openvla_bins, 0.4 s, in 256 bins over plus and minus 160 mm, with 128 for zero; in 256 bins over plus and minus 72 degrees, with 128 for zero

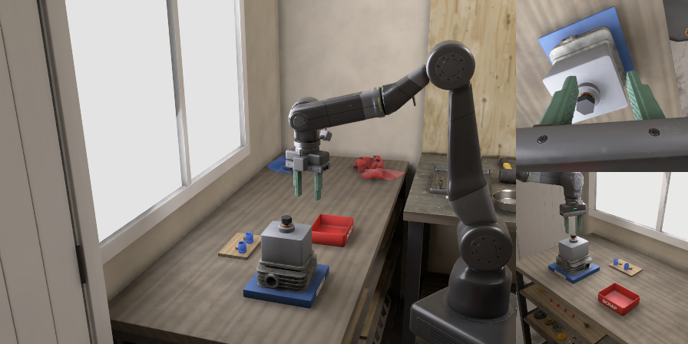R 136 58 1473, 4 95 32, 80 16 -58, 50. Base. Camera 785, -4 -95 -31

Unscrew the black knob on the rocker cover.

86 145 108 129 148 135 116 128 128 128
